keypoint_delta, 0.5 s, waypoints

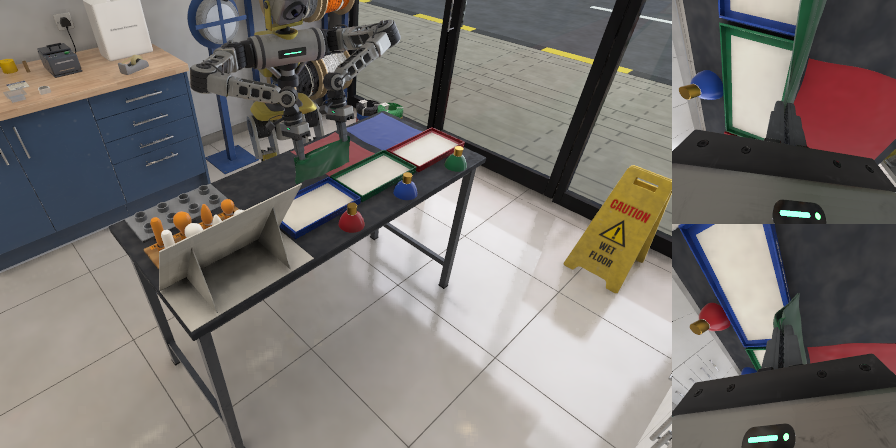R -123 813 1357, 17 97 -19, -63 25 73, 3. L 30 813 1487, 17 97 -20, -63 26 73, 3. Base. Camera 967, 0 64 77, 100 0 0

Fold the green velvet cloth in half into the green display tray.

R560504505519489481514497486 L561504507517494479511493486
